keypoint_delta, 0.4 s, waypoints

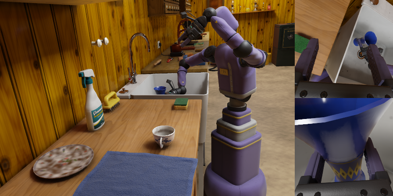R 40 520 1461, -89 14 -43, -44 0 90, 50. L 161 126 1182, -74 65 17, -2 -28 96, 68. Camera 761, -3 33 95, 100 9 0

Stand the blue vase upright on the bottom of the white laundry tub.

R524591506498502506505502487 L500500500
